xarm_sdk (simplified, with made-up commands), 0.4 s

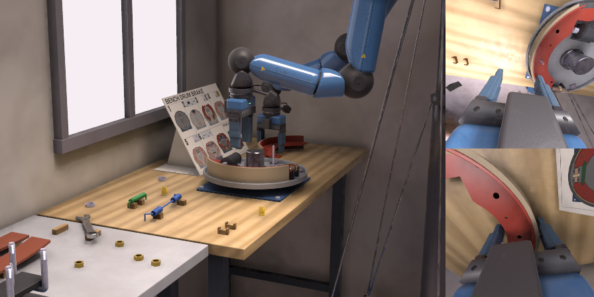R 542 -231 801, -1 0 -100, 99 -14 0, 74. L 400 360 962, 0 0 -100, 0 -100 0, 69. Base. Camera -416 2200 1412, 42 -88 -23, -90 -43 0
right.set_servo_cartesian([541.6, -231.1, 801.3, -179.7, 0.2, 81.8])
right.set_gripper_position(669)
left.set_servo_cartesian([399.8, 360.2, 961.6, 179.8, 0.0, 0.0])
left.set_gripper_position(628)
base.move(0.0, 0.0, 0.0)

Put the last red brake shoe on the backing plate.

right.set_servo_cartesian([542.1, -231.0, 801.9, -179.9, 0.0, 81.9])
right.set_gripper_position(218)
base.move(-0.1, 0.0, 0.0)
